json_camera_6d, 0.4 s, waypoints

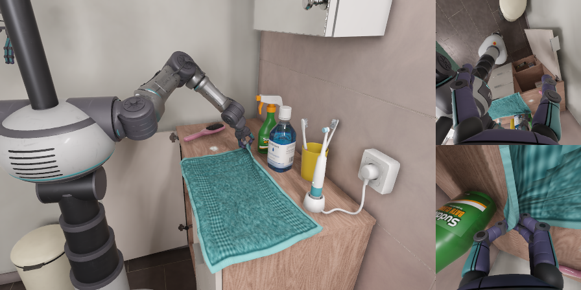R 116 0 1002, 39 61 69, -90 42 13, 0, tips 0 0 94, 8 7 94, -8 6 97. L -575 -259 793, 1 90 43, 25 -42 87, 83, tips 0 50 96, 8 -49 97, -8 -49 97. Camera 1290, -1 -90 -43
{"right": {"position": [0.116, 0.000, 1.002], "rotation": [0.208, 0.674, -0.709, -0.898, 0.419, 0.135], "gripper": 0.000, "thumb": [0.000, 0.000, 0.094], "index": [0.008, 0.007, 0.094], "middle": [-0.008, 0.006, 0.097]}, "left": {"position": [-0.575, -0.259, 0.793], "rotation": [-0.968, -0.098, 0.232, 0.251, -0.422, 0.871], "gripper": 0.083, "thumb": [0.000, 0.050, 0.096], "index": [0.008, -0.049, 0.097], "middle": [-0.008, -0.049, 0.097]}}

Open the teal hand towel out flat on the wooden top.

{"right": {"position": [0.114, -0.018, 1.040], "rotation": [0.212, 0.592, -0.778, -0.891, 0.444, 0.095], "gripper": 0.000, "thumb": [0.000, 0.026, 0.066], "index": [0.008, -0.011, 0.082], "middle": [-0.008, -0.023, 0.076]}, "left": {"position": [-0.575, -0.259, 0.793], "rotation": [-0.968, -0.098, 0.232, 0.251, -0.422, 0.871], "gripper": 0.083, "thumb": [0.000, 0.050, 0.096], "index": [0.008, -0.049, 0.097], "middle": [-0.008, -0.049, 0.097]}}
